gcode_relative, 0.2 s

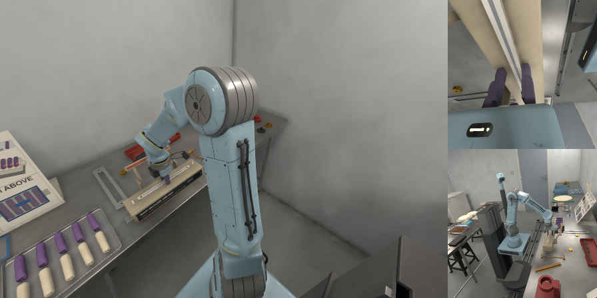R 439 -34 67, 0 -1 -100, -100 0 0, 28. Base. Camera -2 121 550, 53 -58 -62, -74 -68 0

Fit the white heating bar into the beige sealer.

G91 G1 X-2.5 Y-1.0 Z10.0 A0.0 B-0.1 C-0.5 S27.9
